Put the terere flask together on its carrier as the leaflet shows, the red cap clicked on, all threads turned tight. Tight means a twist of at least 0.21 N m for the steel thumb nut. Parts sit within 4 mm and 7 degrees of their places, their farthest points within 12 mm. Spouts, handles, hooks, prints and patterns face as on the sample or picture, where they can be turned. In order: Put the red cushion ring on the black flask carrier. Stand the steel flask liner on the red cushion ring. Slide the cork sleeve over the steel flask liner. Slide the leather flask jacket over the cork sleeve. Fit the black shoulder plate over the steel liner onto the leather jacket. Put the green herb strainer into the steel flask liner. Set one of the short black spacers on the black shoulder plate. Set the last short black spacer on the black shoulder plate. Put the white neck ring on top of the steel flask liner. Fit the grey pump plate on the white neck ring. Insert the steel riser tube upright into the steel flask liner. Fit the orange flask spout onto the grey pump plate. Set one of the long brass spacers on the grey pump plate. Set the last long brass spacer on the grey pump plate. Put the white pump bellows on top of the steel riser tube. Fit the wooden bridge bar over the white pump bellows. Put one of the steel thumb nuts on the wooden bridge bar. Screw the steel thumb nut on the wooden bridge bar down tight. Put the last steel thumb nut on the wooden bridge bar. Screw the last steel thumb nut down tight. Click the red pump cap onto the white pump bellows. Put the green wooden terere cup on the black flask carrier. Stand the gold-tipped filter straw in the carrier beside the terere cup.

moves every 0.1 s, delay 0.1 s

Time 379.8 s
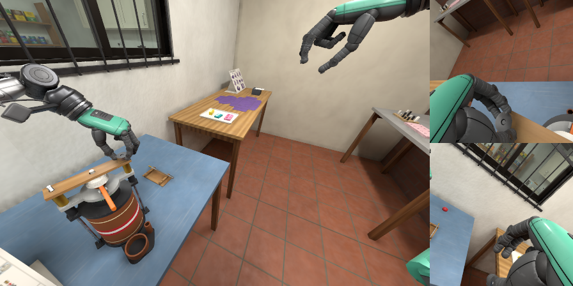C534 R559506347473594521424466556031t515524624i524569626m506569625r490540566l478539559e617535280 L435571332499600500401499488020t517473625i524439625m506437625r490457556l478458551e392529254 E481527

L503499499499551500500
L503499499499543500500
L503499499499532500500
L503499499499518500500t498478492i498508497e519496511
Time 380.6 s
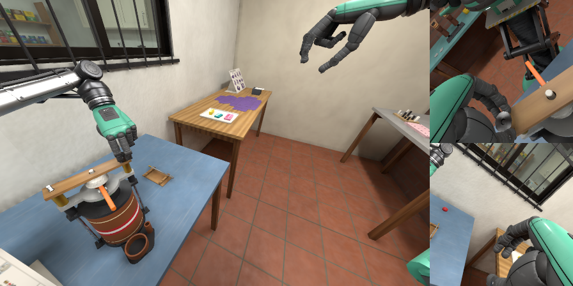C534 R559506347473594520424466556031t515524624i524569626m506569625r490540566l478539559e617535280 L435570332500600500426500567020t517473624i524439625m506437625r490457556l478458551e411528271 E481527

L502499499500499500500t499494499i500502499m500502499
L500499499500498500500t500501500i500499500m500499500
L501499500499494500500t500501500i500499500m500499500
L501499500499487500500t500502500i500498500m500499500
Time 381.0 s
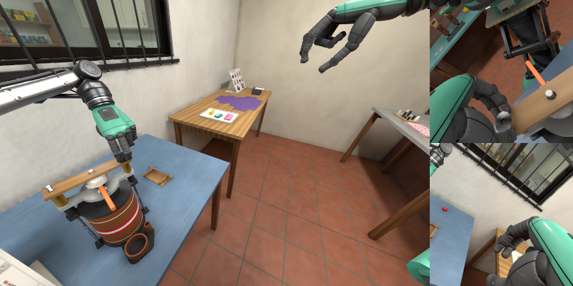C534 R559506347473594520424466556031t515524624i524569626m506569625r490540566l478539559e617535280 L435570332500600500425500566022t517474624i524438625m506436625r490457556l478458551e410528270 E481527

L502499500500475500500t500502500i500498500m500498500
L502499500500465500500t500505500i500493500m500493500r500501501l500501501
L502498500499455500500t499506500i499491500m500492500r500503503l501502503e464497468
L502498501499449500500t499504500r500502506l501502505
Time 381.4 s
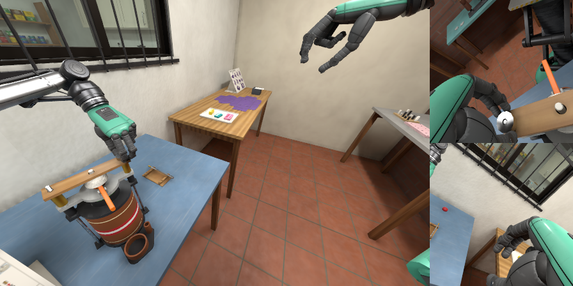C534 R559506347472594520424466556031t515524624i524569626m506569625r490540566l478539559e617535280 L435570332499600500408499539029t517478624i524434625m506433626r490458556l478459551e402529264 E481527

L501498501500446500500t499500500r500501504l500500504
L501500501500446500500r500500503l500500503e471490459
L500499501500446499500r500500502
L500499500501446499500r500500502l500500502
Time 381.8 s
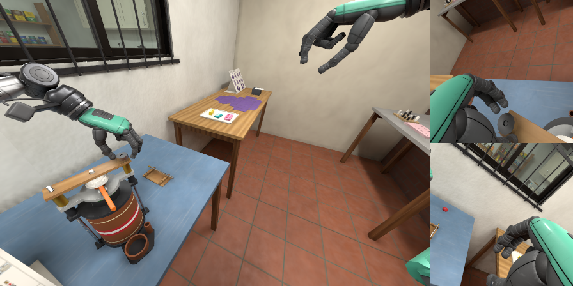C534 R559506347472594520424466556031t515524624i524569626m506569625r490540566l478539559e617535280 L436570333498600499406498465038t516480624i523427625m506427626r490460562l478460556e389527249 E481527

L500500500501448500500r500500502e492478474
L500500500500452500500r500500502l500500502
L500499500500453500500r500500502
L500500500500453500500r500500502
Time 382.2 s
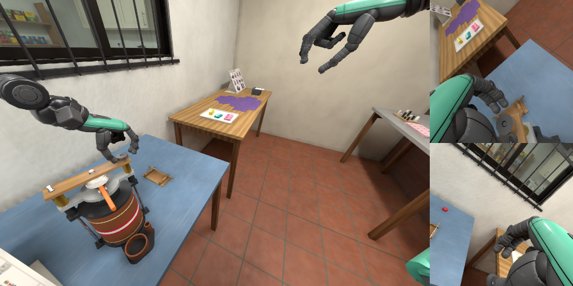C534 R559506347472594520424466556031t515524624i524569626m506569625r490540566l478539559e617535280 L436570333500600499455499411038t516480624i523427625m506427626r490460564l478460558e385518238 E481527

L499500501500451501500e515476510
L499500501500448501500
L499499500500446501500e528476525
L499499500500446501500
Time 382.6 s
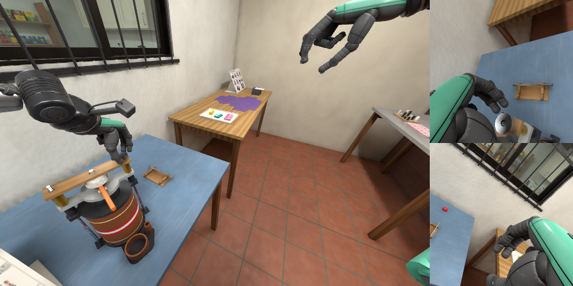C534 R559506347473594520424466556031t515524624i524569626m506569625r490540566l478539559e617535280 L435570333500600499524499403038t516480624i523427625m506427626r490460566l478460559e390509242 E481527

L499500500500445501500e537484533
L499500499499445501500
L499500498499445501500e539497534
L500501498499446500500
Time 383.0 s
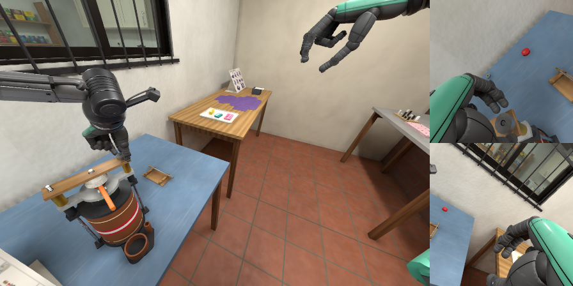C534 R559506347473594520424466556031t515524624i524569626m506569625r490540566l478539559e616535280 L434570333500600500586500448038t516480624i523427625m506427626r490460566l478460559e404502254 E481527

L501501498499451500500
L501501498499460500500e525509521
L501500499499474500500
L501500499499488500500
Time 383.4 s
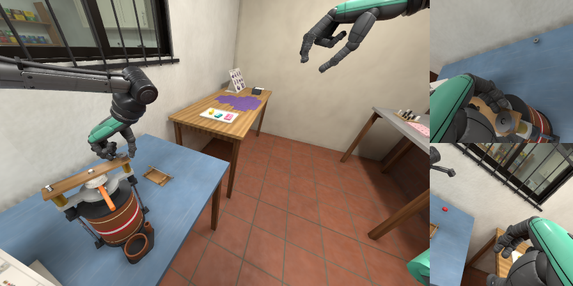C534 R559506347473594520424466556031t515524624i524569626m506569625r490540566l478539559e616535280 L434570333500600500599500515038t516480624i523427625m506427626r490460566l478460559e417505265 E481527

hold
hold
hold
Lt499495500i500504501m501505500
hold
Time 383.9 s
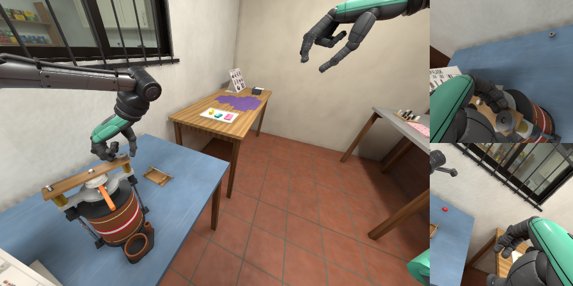C534 R559506347473594520424466556031t515524624i524569626m506569625r490540566l478539559e616535280 L435570332500600499597501526038t516480624i523427625m506427626r490460566l478460559e419506267 E481527

Lt500495500i500504500m500506500
Lt500496500i500506500m500506500
Lt500496500i500506500m500506500
Lt500496500i500506500m500501500
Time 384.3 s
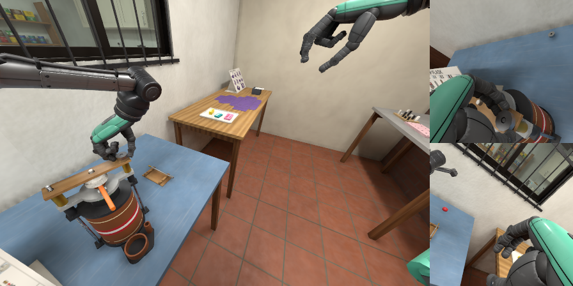C534 R559506347473594520424466556031t515524624i524569626m506569625r490540566l478539559e616535280 L435570332500600499597501526026t515474624i523432626m506433626r490460566l478460559e419506267 E481527

Lt500495499i500503499m500504498
Lt502481494i499509497m499510495r500500498l501500499
Lt503469487i498515494m499517492r500500497l501500497
Lt503469488i498516495r500500497
L500499500500505500500t503469487i497516494m499518492r500500497l501500498
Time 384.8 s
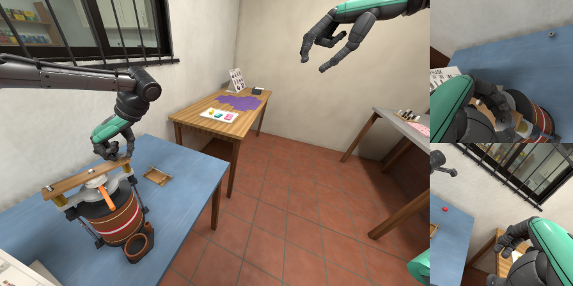C534 R559506347473594520424466556031t515524624i524569626m506569625r490540566l478539559e616535280 L435570332500600499597501526020t515471624i524436625m506435625r490460564l479460557e419506267 E481527

L500499500500515500500t503469487i497516494r500500497l501499498
L499499500500528500500t503468486i497517494r500500497l500500498
L499499501500541500500r500500497l500500498e476489478
L500499501501550500500t503467485m501518492r500500497l500500498
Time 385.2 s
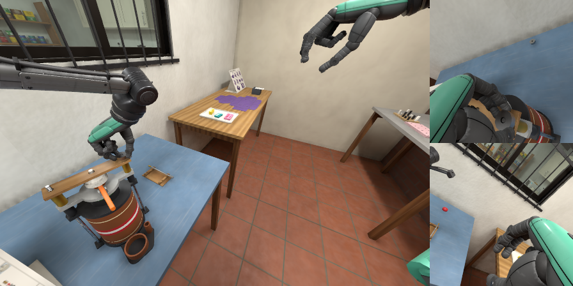C534 R559506347472594520424466556031t515524624i524569626m506569625r490540566l478539559e616535280 L435570333500600498600500497019t515471624i524436625m505436625r490460560l479460555e415504264 E481527

L500499501501553499500t504465484i497518493l500499498e465495468
L500499501500553499500r500499498l500499498
L501499501500553500500i497517494m499519491
L501499501500553500500e465516468
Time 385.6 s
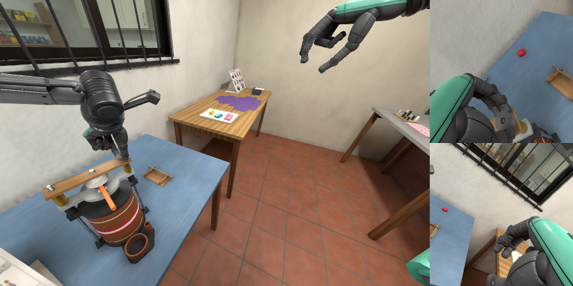C534 R559506347472594520424466556031t515524624i524569626m506569625r490540566l478539559e617535280 L435570333500600498570499428020t516471624i524437625m507435625r490460558l478459552e402503252 E481527

L501499501500553499500i497516494r499499499l500499499
L502499501500552499500e476519476
L502499501501549499500
L502499501501547499500r500498499
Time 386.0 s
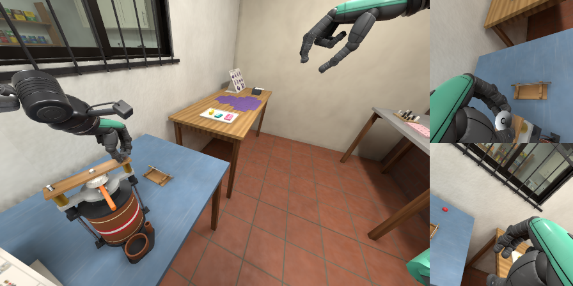C534 R559506347473594520424466556031t515524624i524569626m506569625r490540566l478539559e617535280 L435571333499600498502498400020t516471624i524438625m508436625r490459557l478458551e389510240 E481527

L502499501501547499500
Re500499500 L503499501500547500500e494534509
L503499501500549500500
L502499500499551499500
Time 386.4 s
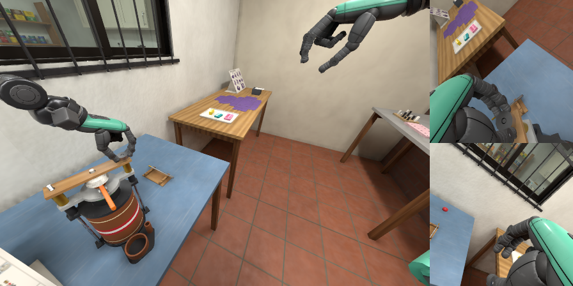C534 R559506347473594520424466556031t515524624i524569626m506569625r490540566l478539559e617534280 L435571333498600499439498421019t518472624i524437625m507437625r490457556l478458551e384521239 E481527

L502499500499553499500t500464484m498517493
L502499499500554499500
L502499499500546499500
L502499499499536499500t497464483e523503528
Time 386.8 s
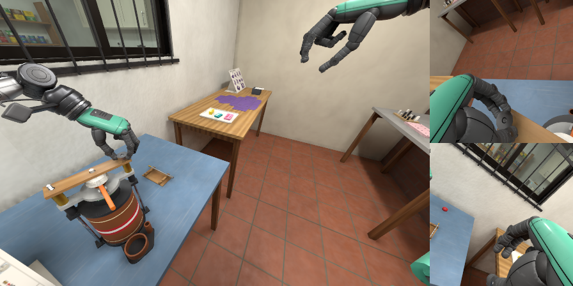C534 R559506347473594520424466556031t515524624i524569626m506569625r490540566l478539559e617534280 L435571333499600500401499483019t520471624i524437625m506437625r490457556l478458551e389530251 E481527

L502499498499526500500
L502499498499519500500
L501499498499511500500
L501499499t496465484
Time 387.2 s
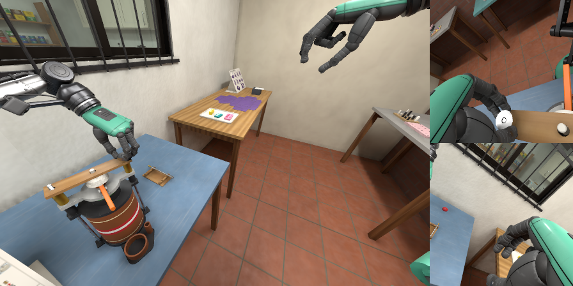C534 R559506347473594520424466556031t515524624i524569626m506569625r490540566l478539559e617534280 L435571333500600500401500517019t520471624i524437625m506437625r490457556l478458551e397531259 E481527

hold
hold
Lt495465484
hold
